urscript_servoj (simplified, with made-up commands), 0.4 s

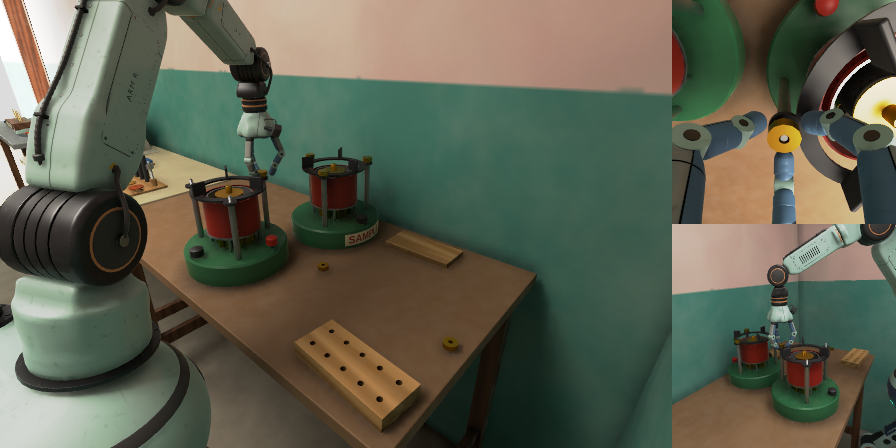R joints -15 19 92 -3 60 -113, 478 129 222, 0 0 -100, -64 77 0, 33, tips 0 -25 147, 21 12 147, -21 12 147. Torso joints 239. Base. Camera -246 -485 506, 79 44 -43, 48 -88 -2
servoj([-0.2636, 0.3295, 1.6089, -0.0496, 1.0418, -1.9745])
rq_move(195)
set_thumb([0.000, -0.025, 0.147])
set_index([0.021, 0.012, 0.147])
set_middle([-0.021, 0.012, 0.147])
set_torso([0.239])
set_base([0.000, 0.000, 0.0000])

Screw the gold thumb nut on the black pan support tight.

servoj([-0.2628, 0.3302, 1.6078, -0.0473, 1.0431, -2.8516])
set_middle([-0.022, 0.012, 0.147])
